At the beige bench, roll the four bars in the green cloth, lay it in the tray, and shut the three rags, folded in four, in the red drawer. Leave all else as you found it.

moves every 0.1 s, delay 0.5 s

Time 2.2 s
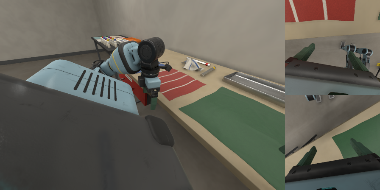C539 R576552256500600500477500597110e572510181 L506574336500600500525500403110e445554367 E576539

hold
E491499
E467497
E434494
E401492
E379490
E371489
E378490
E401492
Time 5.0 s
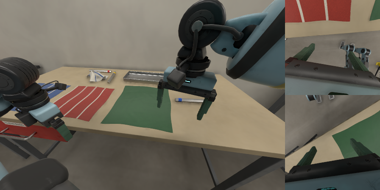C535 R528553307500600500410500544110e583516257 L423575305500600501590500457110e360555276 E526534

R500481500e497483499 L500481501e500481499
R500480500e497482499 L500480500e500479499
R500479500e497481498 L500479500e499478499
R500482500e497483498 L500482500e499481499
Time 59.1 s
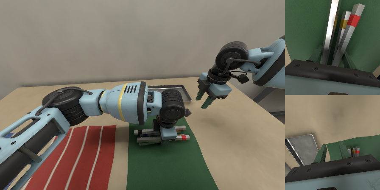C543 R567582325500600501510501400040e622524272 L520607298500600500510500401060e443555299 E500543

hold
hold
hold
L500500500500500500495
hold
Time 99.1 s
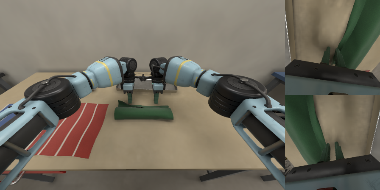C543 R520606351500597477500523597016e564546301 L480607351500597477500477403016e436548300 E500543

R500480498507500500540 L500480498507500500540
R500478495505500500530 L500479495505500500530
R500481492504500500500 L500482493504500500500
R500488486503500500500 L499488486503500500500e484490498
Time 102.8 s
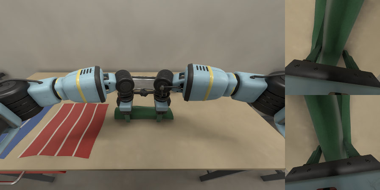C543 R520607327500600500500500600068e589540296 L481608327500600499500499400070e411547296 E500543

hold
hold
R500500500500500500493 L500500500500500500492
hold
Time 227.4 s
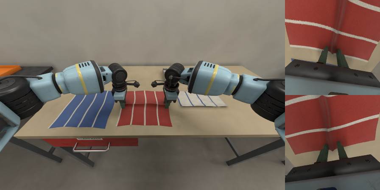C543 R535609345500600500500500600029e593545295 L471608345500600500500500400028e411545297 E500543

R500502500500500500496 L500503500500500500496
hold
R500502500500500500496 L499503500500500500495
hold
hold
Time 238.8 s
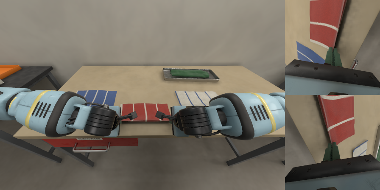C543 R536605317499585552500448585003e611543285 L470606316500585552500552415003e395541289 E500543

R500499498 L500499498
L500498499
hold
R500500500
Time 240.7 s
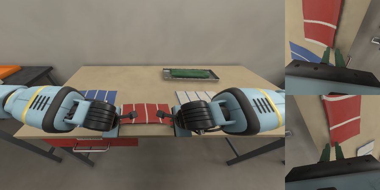C543 R536604311500592539500461592017e612541284 L470604311500592539500539408017e394540289 E500543

R500475499491500499500 L499476499491500500500e500483498
R500475499491500499500 L500475499491500500500e502486499
R500479500492500500500 L500478500492500500500
R500484499493500500500 L500484500493500500500
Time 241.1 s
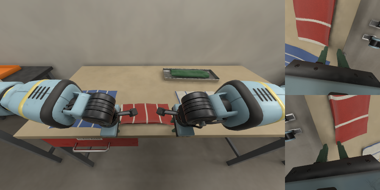C543 R536601307500597525500475597031e612537284 L470601307499597525500525403030e394537289 E500543

R500488500495500500500 L501488500496500500500
R500492500 L500492500498500500500
R500496500499500500500 L500496500
R500499500
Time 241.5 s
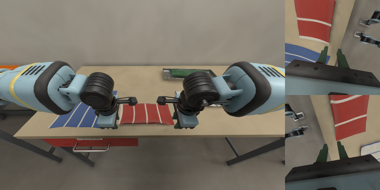C543 R536591307500599512500488599031e611532284 L470591307500599511500511401030e395532288 E500543

hold
hold
hold
hold
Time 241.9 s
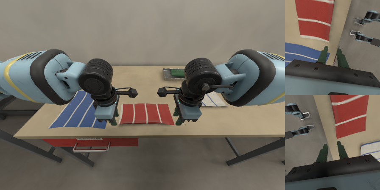C543 R536586307500600506500494600031e610531284 L470586307500600505500505400030e395531288 E500543

L500500500499500500500 B500502500
B500505500
B500509500
B500514500
B500518500
B500521500
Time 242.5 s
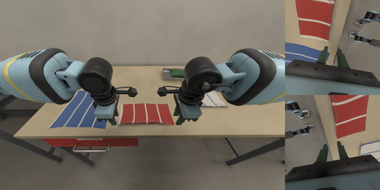C543 R536586307500600505500495600031e610531284 L470586307500600505500505400030e395531288 E500543

B500523500
B500526499
B500529499
B500532500
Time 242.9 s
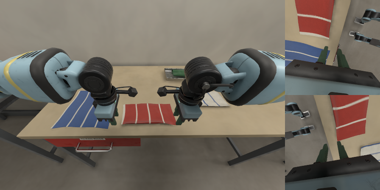C543 R536586307500600505500495600031e610531284 L470586307500600505500505400030e395531288 E500543

B500534500
B500535500
B500536500
B500537500
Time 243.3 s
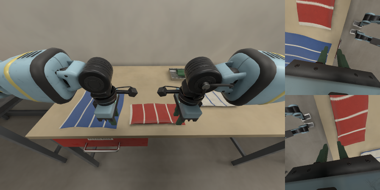C543 R536586307500600505500495600031e610531284 L470586307500600505500505400030e395531288 E500543

B500537499
B500538499
B500537500
B500536500
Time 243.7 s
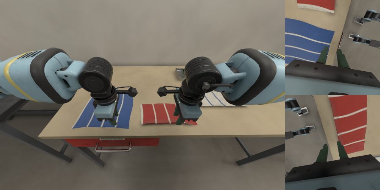C543 R536586307500600505500495600031e610531284 L470586307500600505500505400030e395531288 E500543

B500535500
B500533499
B500531499
B500528500
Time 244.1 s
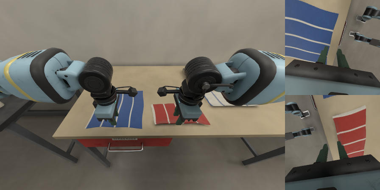C543 R536586307500600505500495600031e610531284 L470586307500600505500505400030e395531288 E500543

B500526500
B500523500
B500520500
B500516500
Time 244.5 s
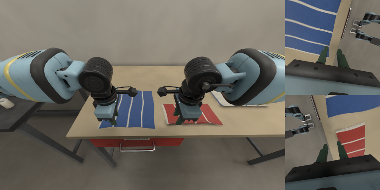C543 R536586307500600505500495600031e610531284 L470586307500600505500505400030e395531288 E500543

B500512500
B500508500
B500505500
hold
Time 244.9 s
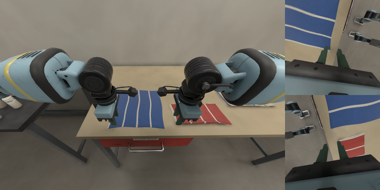C543 R536586307500600505500495600031e610531284 L471586307500600505500505400030e395531288 E500543

hold
hold
R499501507500500500514 L499501507500500500514
R497503514 L498503514
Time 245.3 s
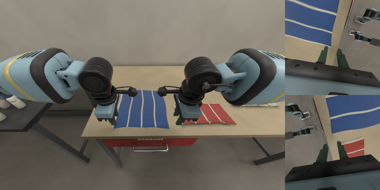C543 R536586307500600505500495600031e610531284 L470586307500600505500505400030e395531288 E500543

R496506523499500500500 L497506523499500500500
R495507531498500500500 L497507530
R494508537 L496508536498500500500
R494509539499500500500 L496509540e510506506
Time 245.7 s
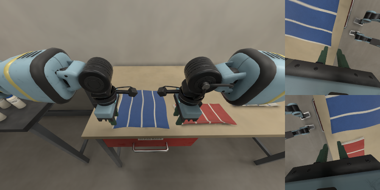C543 R535586308500600505500495600034e610531285 L470586308500600505500505400033e395531289 E500543

R494509541499499500500 L495509542499499500500e513504507
R494509541499499500500 L495509541e514504507
R494508535499500500500 L496508535500500500500
R495506529 L497506529500500499500
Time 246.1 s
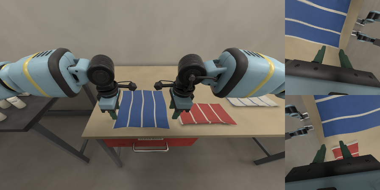C543 R533589321500600503500497600045e604534289 L469589321500600502500502400044e397534290 E500543

R497505520500500500500 L498504520
R498503513 L499502512500500500500
R499501506 L500500506
hold
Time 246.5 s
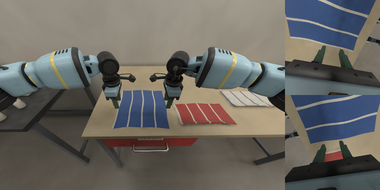C543 R531593338500600500500500600045e594536294 L467593338500600500500500400044e404536293 E500543

hold
hold
R501503501 L500503500
R501507501 L501508500
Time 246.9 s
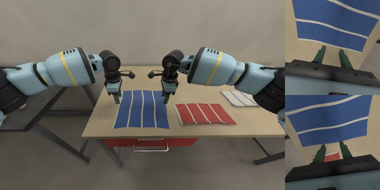C543 R530595344500600500500500600045e590538296 L466595344500600500500500400044e407538295 E500543

R501512500 L501513500
R501516500 L501515499
R502519500 L501518499
R502519500 L501519500
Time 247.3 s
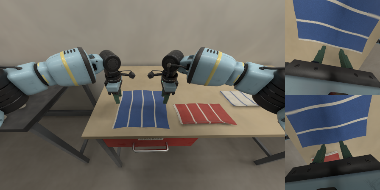C543 R530595344500600500500500600045e590538296 L466595344500600500500500400044e407538295 E500543

R501517500 L501518500
R500514500 L500514500e502504501
R500510500 L500510500
R500507500 L500506500
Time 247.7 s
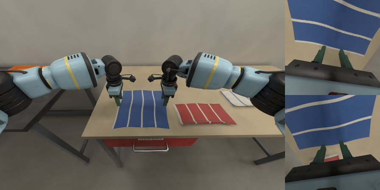C543 R531602344500600500500500600045e590541296 L467602344500600500500500400044e407541295 E500543

R500504500 L500504500
R500502500500500500497
R500502500500500500490
hold
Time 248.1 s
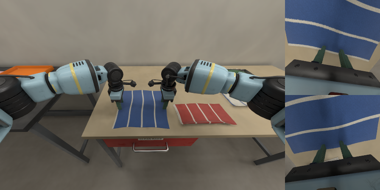C543 R531608344500600500500500600045e590545296 L467608344500600500501500400044e407544295 E500543

R500502500500500500509
hold
hold
hold
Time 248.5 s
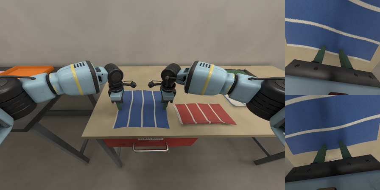C543 R531609345500600500500500600035e590545296 L467609344500600500501500400044e408544295 E500543

R500502500500500500496 L500502500500500500496
hold
hold
hold
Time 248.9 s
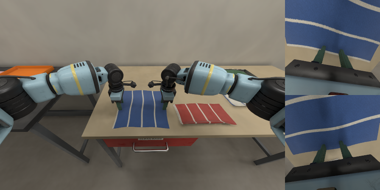C543 R531609345500600500500500600044e590545296 L467609344500600500501500400044e408544295 E500543

R500502500500500500496 L500502500500500500495
hold
hold
hold
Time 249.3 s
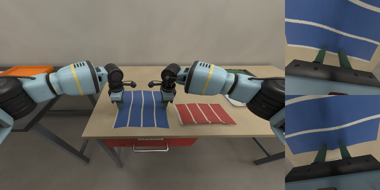C543 R531609344500600500500500600040e590545296 L467609344500600500501500400040e408544295 E500543

R500502501500500500496 L499502500500500500496
hold
hold
hold
R500502500500500500496 L500502500500500500496
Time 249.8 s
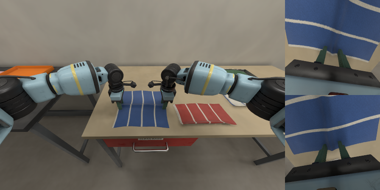C543 R531609344500600500500500600036e590545296 L467609344500600500501500400035e408544295 E500543

hold
hold
hold
R500502500500500500496 L500502500500500500496
hold
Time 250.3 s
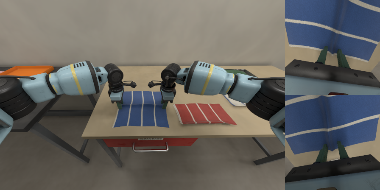C543 R531609345500600500500500600028e590545296 L467609344500600500501500400028e407544295 E500543

hold
hold
R500502500500500500495 L500502500500500500496
hold
hold
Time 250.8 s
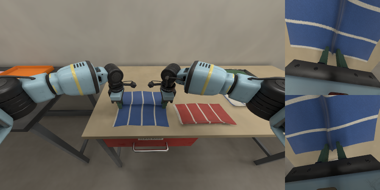C543 R531609345500600500500500600024e590545296 L467609344500600500500500400024e407544295 E500543

hold
R500502500500500501496 L499502501500500500496
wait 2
L500502500
R501502500500500500496 L500502500500500500496
